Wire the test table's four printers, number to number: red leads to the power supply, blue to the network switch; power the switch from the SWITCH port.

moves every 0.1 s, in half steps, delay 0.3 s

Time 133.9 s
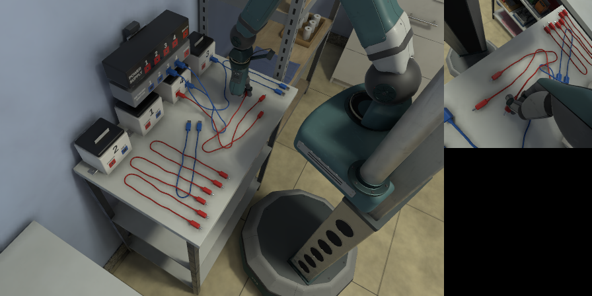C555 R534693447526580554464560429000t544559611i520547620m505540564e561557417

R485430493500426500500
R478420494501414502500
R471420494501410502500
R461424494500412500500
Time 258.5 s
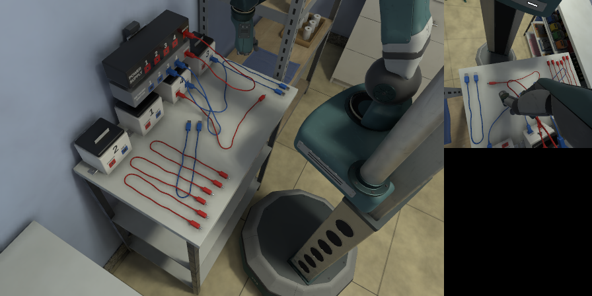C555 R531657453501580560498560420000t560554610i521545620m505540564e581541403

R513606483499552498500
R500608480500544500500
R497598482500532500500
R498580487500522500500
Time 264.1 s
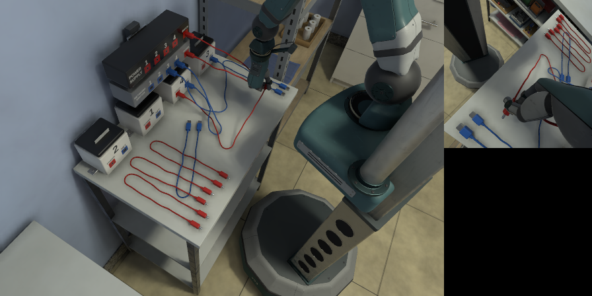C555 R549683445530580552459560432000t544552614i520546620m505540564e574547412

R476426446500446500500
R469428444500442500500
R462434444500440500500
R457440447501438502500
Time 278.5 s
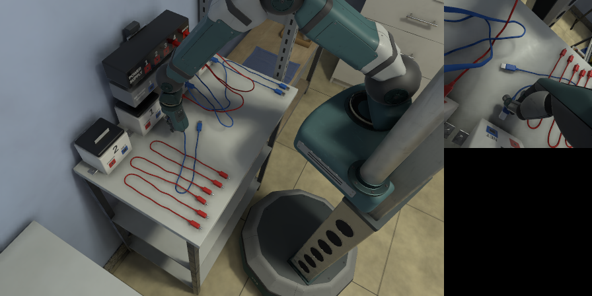C555 R470699410448577537560564452000t549554613i521546620m505540564e537575393

hold
hold
R494500505
R487498509500498500500
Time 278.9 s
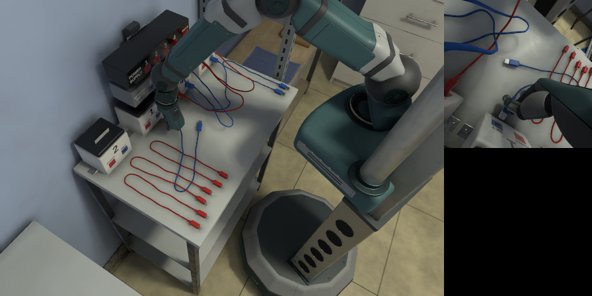C555 R467699412448577538559564451000t549554613i521546620m505540564e536577394

R487500509
R488500507
R489500505
R489498508
R489500508
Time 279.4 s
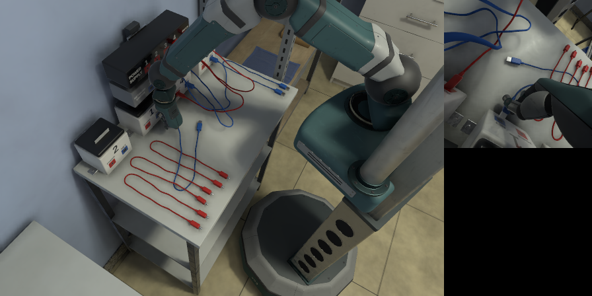C555 R466699413448577537560564452000t549554613i521546620m505540564e535578395

R484502509
R483504510
R481504511
R484504512
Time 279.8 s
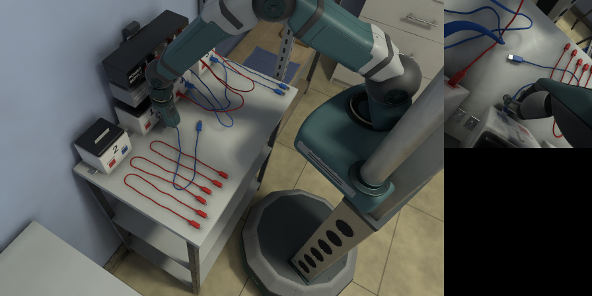C555 R464699414448577537560564452000t549555612i521547621m505540564e534579395

R484504512
R481506511
R481508511
R481506511
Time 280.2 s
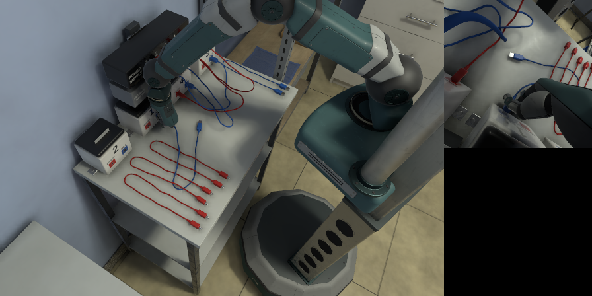C555 R462699414448577538560564452000t549556611i521548621m505540564e534581396

R483502510
hold
R489504508
R495504504
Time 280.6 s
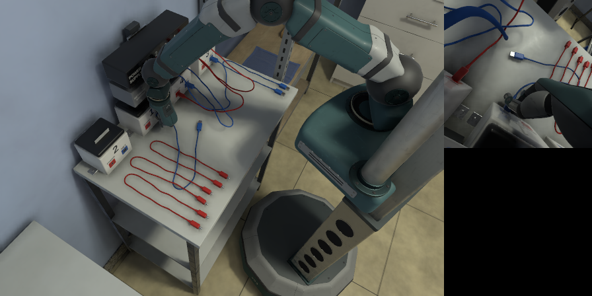C555 R462699415449577538560564452000t549558610i521548621m505540564e533582396

R503502500
R502500499
hold
R500500500
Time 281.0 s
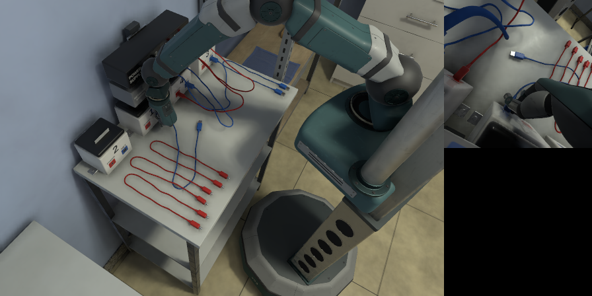C555 R461699415448577538560564452000t549557611i521548621m505540564e533581396

hold
hold
hold
hold
hold
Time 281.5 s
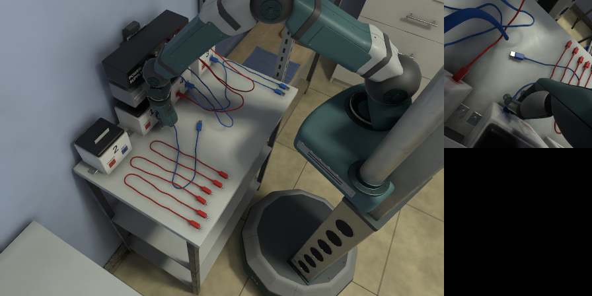C555 R462699415448577537560564452000t549556612i521547621m505540564e534581396

Rt489509498
Rt490509498
hold
Rt490506500
Rt491504501
Rt491502501
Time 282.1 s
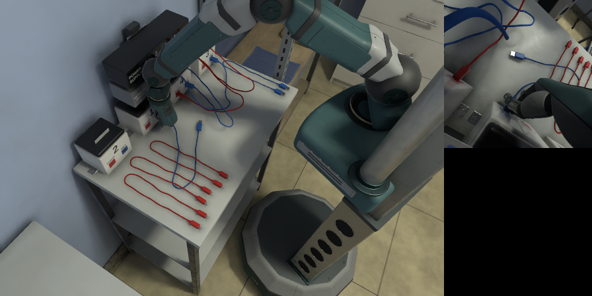C555 R461699415448576537560564452000t549558611i521547621m505540564e534581396

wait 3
R496500505
R493502508
R489502508
R487504509
R485506511
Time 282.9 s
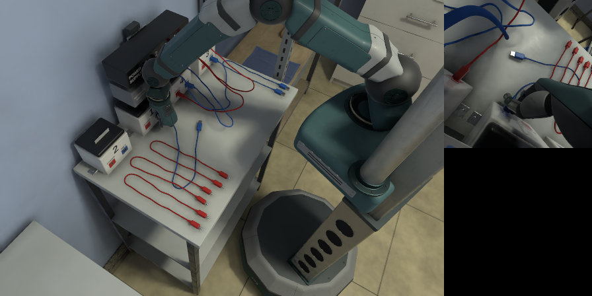C555 R461699415448577537560564452000t549557611i521547621m505540564e534581396

R485506511
R485504511
R487500509
hold
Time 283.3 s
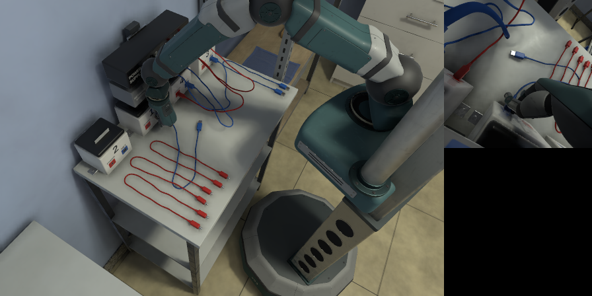C555 R461699415448577538560564452000t550559609i521548621m505540564e533582396

R490504507
R498502504
R503500500
R504500499501498502500
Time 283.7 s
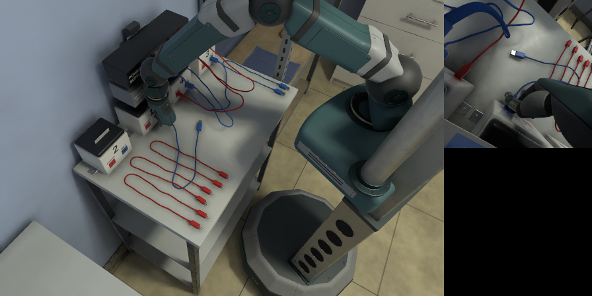C555 R460699415448577538560564452000t550560609i521549621m505540564e533582396

hold
hold
R500498500
hold
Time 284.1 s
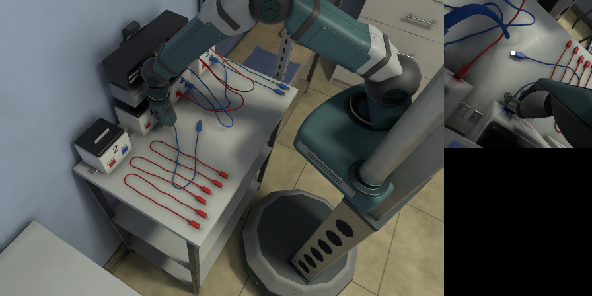C555 R461699415448577537560564452000t550558610i521548621m505540564e534581396

R500498500500500500500
hold
hold
Rt513482504i499496497m501500509
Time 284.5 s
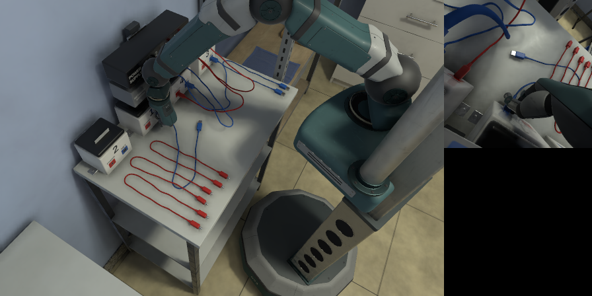C555 R461699415447576537560564452000t550558610i521547621m505540564e534581396

Rt516468506i499494496m501501511
Rt511464508i499493496m501502511
R501500502t511494498i500495498m500503511
Rt510514491i501500501m500501509
Rt509520487i501504502m500500507
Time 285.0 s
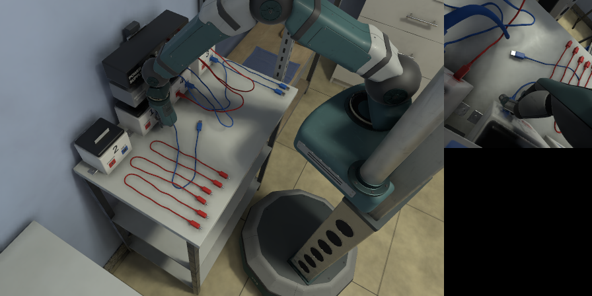C555 R461699415447576537560564452000t555549613i520545619m506539569e534581396

Rt504516491i501507504m500499506
Rt499507497i501510505m500499506
Rt497502501i501511505m500499506
Ri500509504m500499506
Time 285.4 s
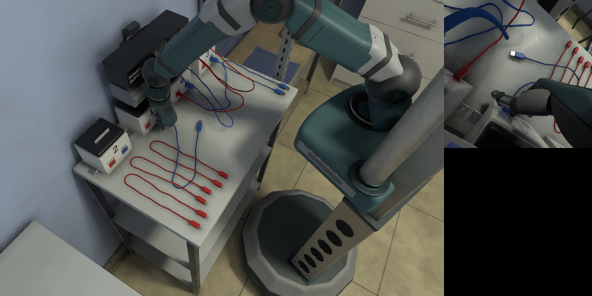C555 R461699415447576537560564452000t571542610i520541617m506542583e534581396

Ri499503501m499500506
Ri499495497m499500506
R503500500i499487493m500500508
R508492497501496502500i499483490m500500508
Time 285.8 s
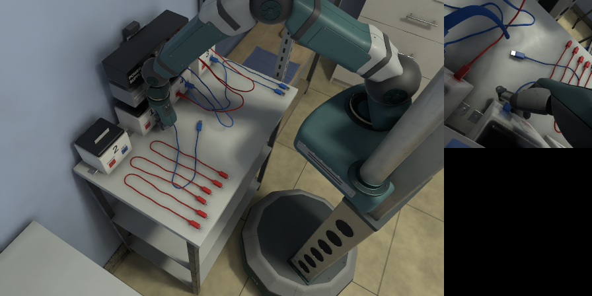C555 R461699415447576537560564452000t571553606i521552623m506540591e534581396

R515484497501492502500i499485490m500501508
R530484498501492504500i499492494m500502508
R542490499502496506500i501505504m500503508
R544500500502498506500i501510508m499503508
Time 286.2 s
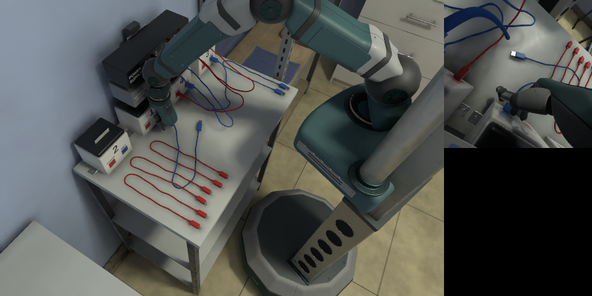C555 R462699415447576537560565453000t571553606i520541617m505540601e534580396

R538508502502500506500i501510507m500504507
R522512503m500503506
R507512502
hold
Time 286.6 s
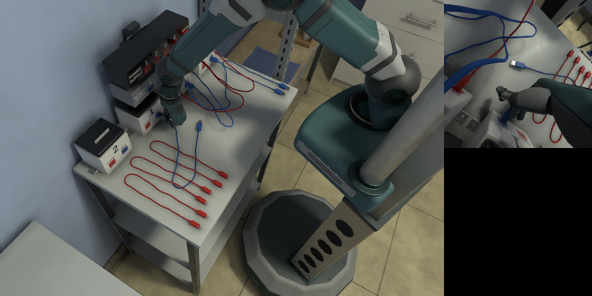C555 R469696415443574536559567456000t571553606i520540616m505543612e538573396

hold
hold
hold
hold
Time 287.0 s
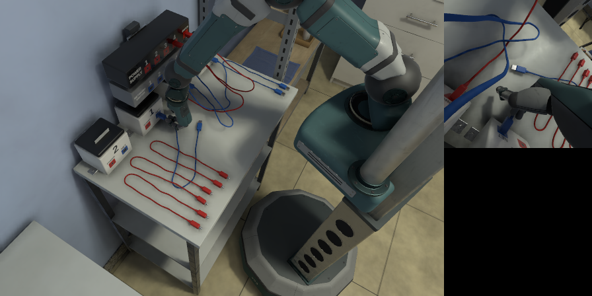C555 R472699415442573536558568456000t571553606i520545620m505546618e539573396

R496502505
R491504509
R487506509
R484504509
R486502508i501501500
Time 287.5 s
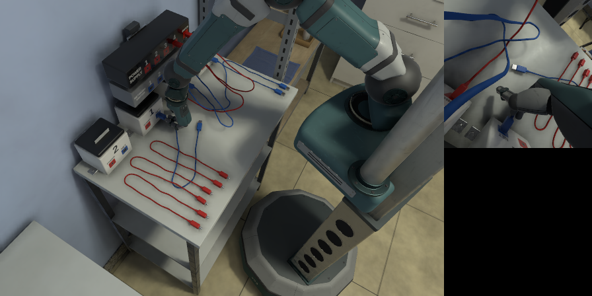C555 R471699415442573536558568456000t571553606i520545620m505546618e538573396

R484502509i501502501m499501501
R484502509m499499501
hold
Ri499500500m500497502
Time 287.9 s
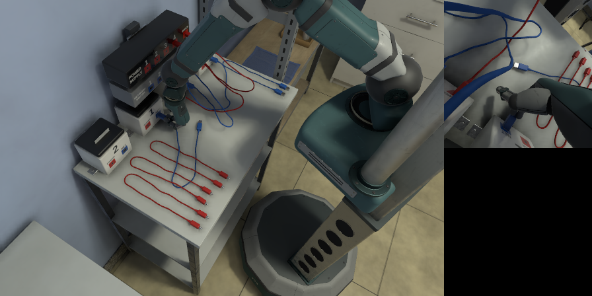C555 R470699416442573536559568456000t571553606i521545619m505547617e538574397

Ri499499499m500496503
Ri499498499m501495503
Ri499498499
Ri500499500m501496501
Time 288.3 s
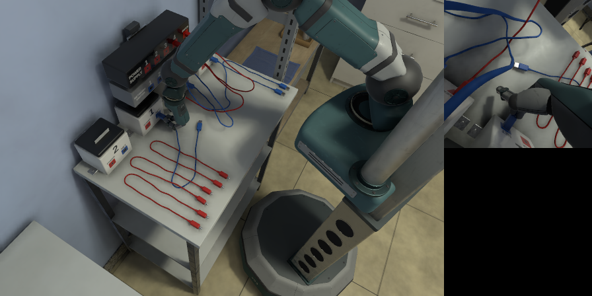C555 R470699416442573536559568456000t571553606i521546620m504547618e537575397

Ri501501501m501497500
R483504510i502502501m501498498
R487500509i502504502m500499497
R495496506i502505503m499499495
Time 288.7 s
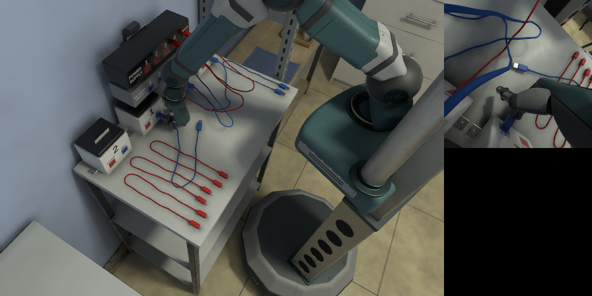C555 R470699416442573536559568456000t571553606i520544619m505546620e538574397

R510484497i500507503m498497494
R526470481499504498500i498505502m499495495
R542458459498516497500i498499499m500498500
R549454445495530494500i499496498m500501503
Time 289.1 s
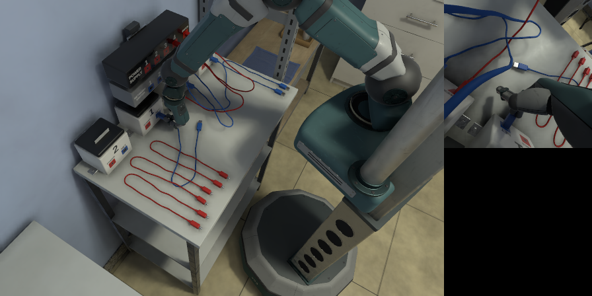C555 R470698416442573536558568456000t571553606i522547621m505547617e538574397

R551456431494544495500i500496498m500502504
R552462425494554495500i500497499
R545472430494564495500
R536482441494572495500
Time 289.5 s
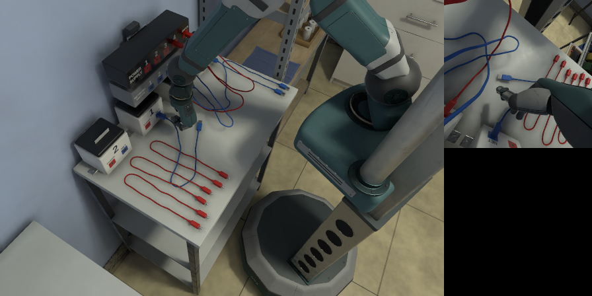C555 R479690408449575542553566446000t571553606i520547620m505545616e543565393

R526492454494580495500
R518500464496584495500
R516504474496588495500
R516506478498590497500
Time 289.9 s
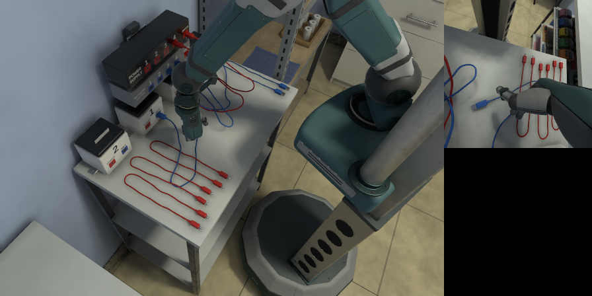C555 R489685395475579557524562425000t571553606i520545620m505546618e549559385

R517504480498592497500
R522504479499592498500
R523504478499592498500
R527506480499592498500
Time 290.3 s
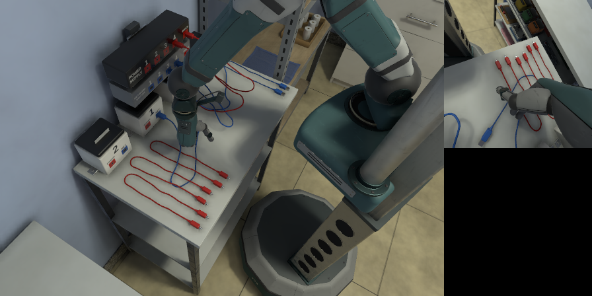C555 R494686390515580558476560423000t571553606i520545620m505546618e548560383

R529506482499594498500
R533508484499594498500
R535510487499596498500
R535512490500596500500
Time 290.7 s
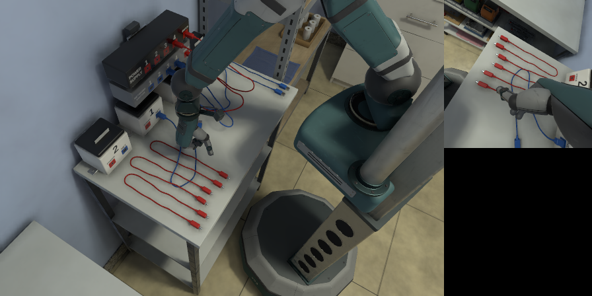C555 R500687385548580535435560453000t571553606i520545620m505546618e548559383

R535512490500594500500
R533512488500590500500
R531510488500576500500
R522508489500558500500
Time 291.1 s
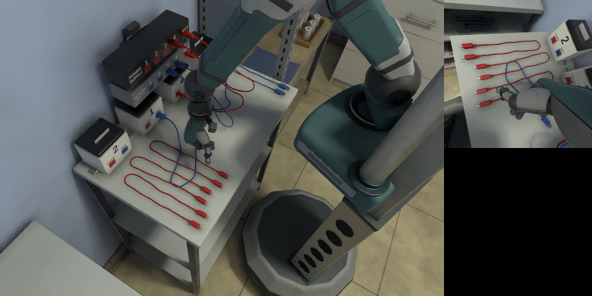C555 R508689381560580497420560505000t571553606i520545620m505546618e550558384

R514504492500536500500
R506502495500518500500
hold
hold
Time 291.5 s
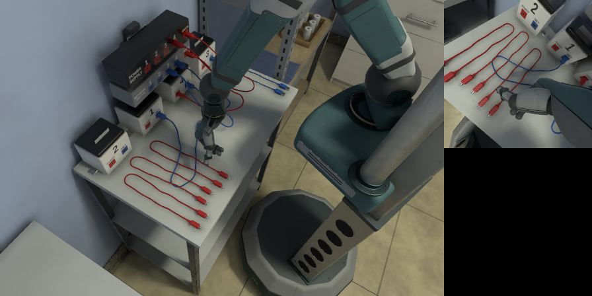C555 R513691377551580468432560542000t571553606i520545620m505546618e552555384

hold
R501500502500500500500
B500500501
hold
R500500503 B500500503
B500500504
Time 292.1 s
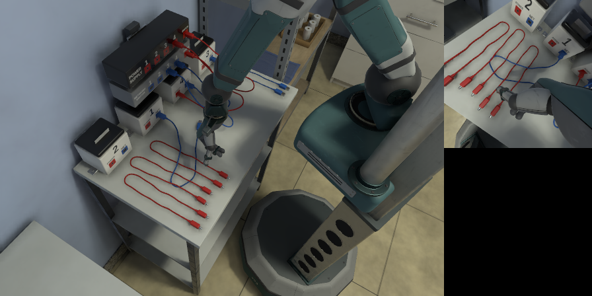C555 R513691377550580466434560545000t571553606i520545620m505546618e553555384

R500500503500502500500 B500500505
R501500504 B500500505
R502500506 B500500506
R500500507500502500500 B500500507
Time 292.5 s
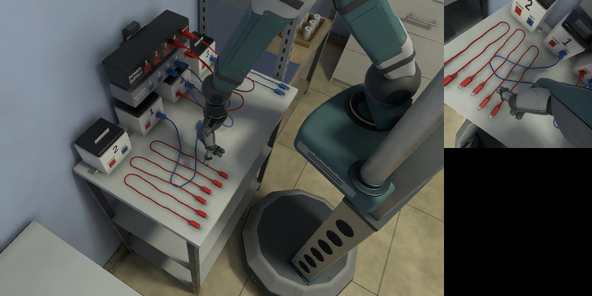C555 R513691377550580466434560545000t571553606i520545620m505546618e553555384

R501500509 B500500508
R501500509500502500500 B500500508
R501498512500502500500 B500500509
R501498512500504500500 B500500510
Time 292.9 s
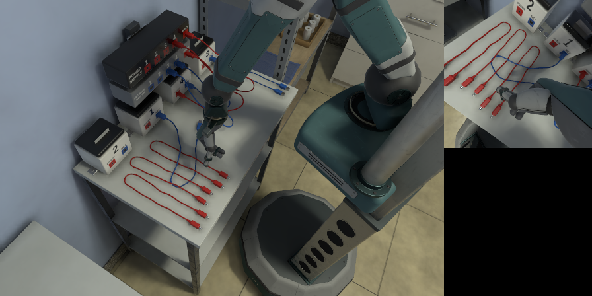C555 R513691376550580466434560545000t571553606i520545620m505546618e552555384

R502500513500504500500 B500500511
R501500514500504500500 B500500511
R501500514500504500500 B500500512
R502500516500504500500 B500500513
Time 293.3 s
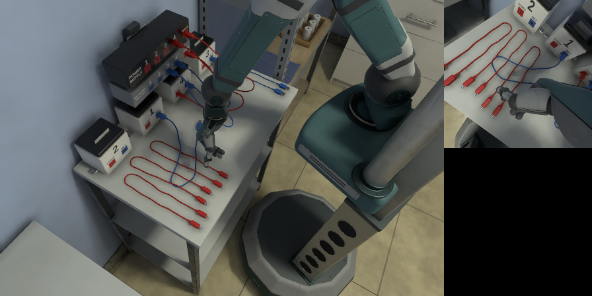C555 R513691375550580467433560544000t571553606i520545620m505546618e552555383

R503500518500504500500 B500500514
R501500519500504500500 B500500515
R501500519500506500500 B500500515
R503500520500506500500 B500500516
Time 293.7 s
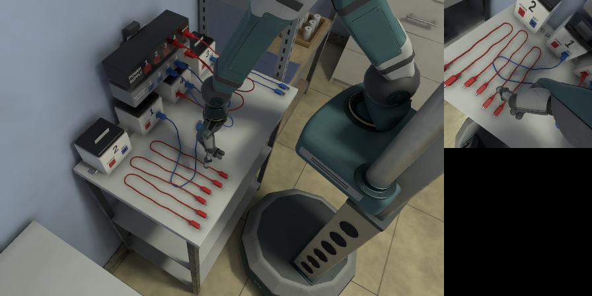C555 R513691375550580467433560544000t571553606i520545620m505546618e552555383

R502500523500506500500 B500500517
R502500523500506500500 B500500518
R502500523500506500500 B500500518
R502500526500506500500 B500500518
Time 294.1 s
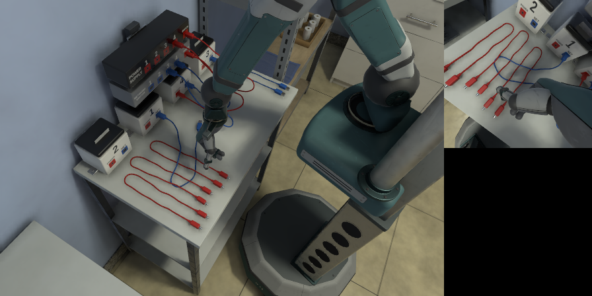C555 R513691374550580467433560544000t571553606i520545620m505546618e552555382

R502500526500506500500 B500500519
R503500528500508500500 B500500520
R503498528500508500500 B500500520
R501498529500508500500 B500500521
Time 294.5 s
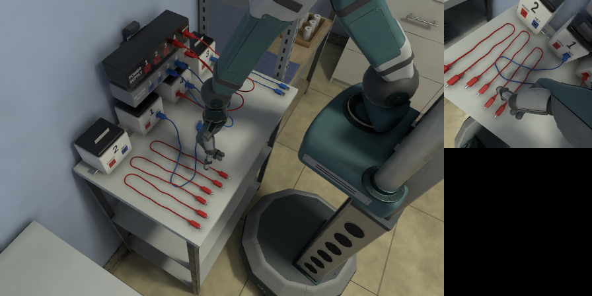C555 R513691374551580468433560543000t571553606i520545620m505546618e551555382

R501500529500508500500 B500500521
R502500530500508500500 B500500522
R502500530500508500500 B500500522
R502500530500508500500 B500500523
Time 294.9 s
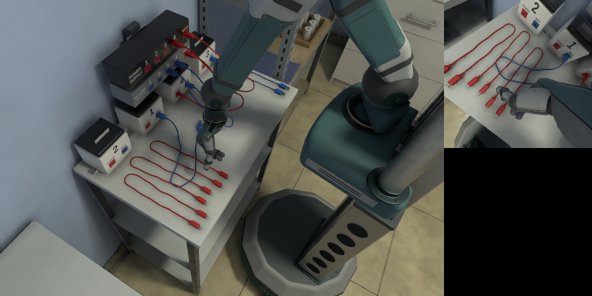C555 R513691373551580468433560543000t571553606i520545620m505546618e551554381

R501500532500508500500 B500500524
R502500533500508500500 B500500524
R502500533500508500500 B500500524
R503500535500510500500 B500500524
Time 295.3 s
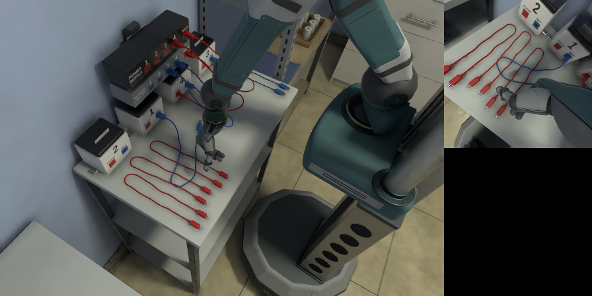C555 R513691373551580468432560543000t571553606i520545620m505546618e550554380

R502500536500510500500 B500500525
R502500536500510500500 B500500525
R503500535500510500500 B500500526
R504500536500510500500 B500500526
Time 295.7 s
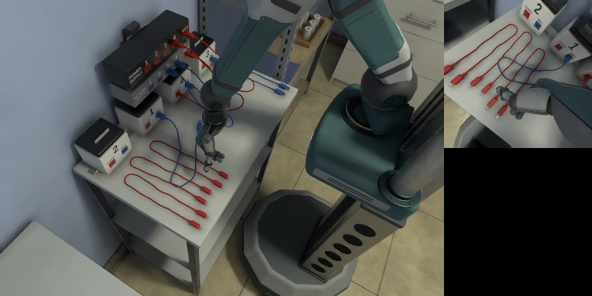C555 R513691372551580468432560542000t571553606i520545620m505546618e550554380

R503500538500510500500 B500500526
R503500538500510500500 B500500526
R503500538500510500500 B500500526
R503500538500510500500 B500500526
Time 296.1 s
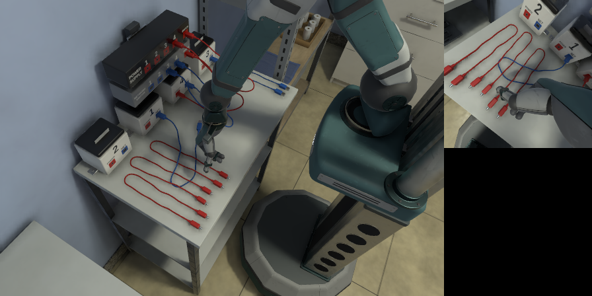C555 R513691372551580468432560542000t571553606i520545620m505546618e550554379

R503500538500510500500 B500500526
R503500538500510500500 B500500527
R503500538500510500500 B500500527
R501500539500510500500 B500500527
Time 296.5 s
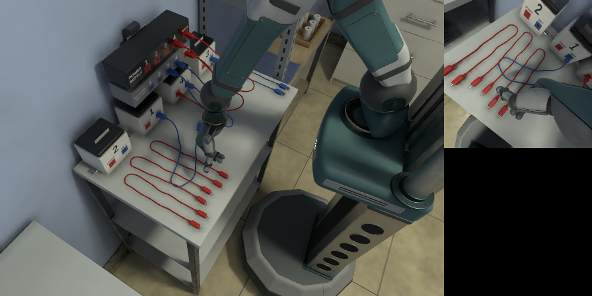C555 R513691372551580468432560542000t571553606i520545620m505546618e549554379

R502500540500510500500 B500500527
R502500540500510500500 B500500527
R503500538500510500500 B500500527
R503498538500510500500 B500500527
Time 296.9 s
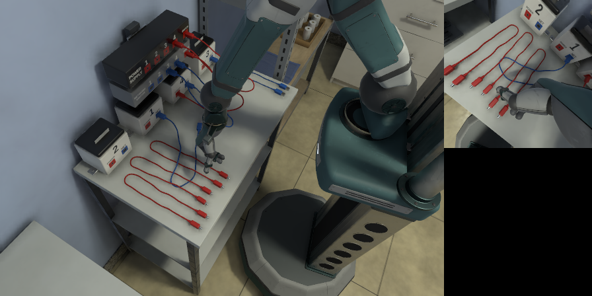C555 R513691371551580469432560542000t571553606i520545620m505546618e549554378

R502498540500510500500 B500500526
R502500540500510500500 B500500526
R501500539500510500500 B500500526
R503500538500510500500 B500500527
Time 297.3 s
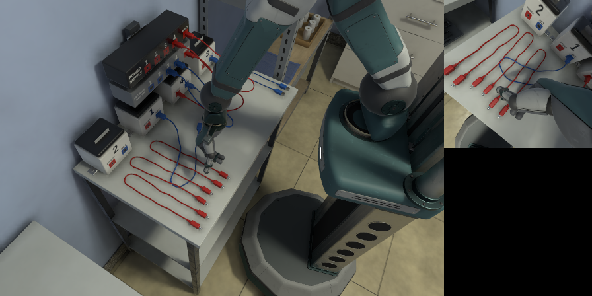C555 R513691371551580469432560542000t571553606i520545620m505546618e549554377

R503500538500510500500 B500500526
R503500538500510500500 B500500526
R501500539500510500500 B500500525
R501500539500510500500 B500500525
